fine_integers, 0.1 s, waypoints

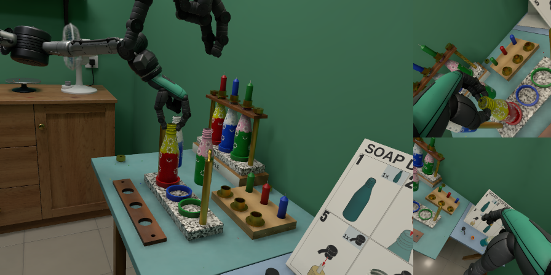R 472 -302 419, 0 1 -100, 100 0 0, 96, tips 15 -12 123, 24 105 124, 6 106 125, -10 40 66, -21 39 59. L 612 52 195, 0 1 -100, -97 25 0, 19, tips 15 -30 124, 24 -64 125, 6 -64 125, -10 -43 56, -22 -42 51. Base. Camera 315 -714 435, 45 84 -31, 89 -44 9
47247,-30164,41896,-22179,-22177,-63,9600,1504,-1229,12299,2370,10538,12435,607,10630,12534,-1003,4038,6628,-2106,3875,5942,61236,5187,19544,-19182,24737,128,1936,1452,-2966,12373,2379,-6444,12504,561,-6360,12517,-1023,-4280,5625,-2188,-4167,5129,0,0,0

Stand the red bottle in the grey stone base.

47263,-30217,41869,-22221,-22214,-5,9600,1492,-1200,12307,2312,10562,12425,593,10631,12533,-1018,3996,6560,-2157,3848,5999,61236,5187,19744,-19217,24853,22,2268,1455,-2849,12377,2378,-6682,12531,562,-6594,12553,-1057,-4234,5581,-2150,-4163,5126,-1,1,0
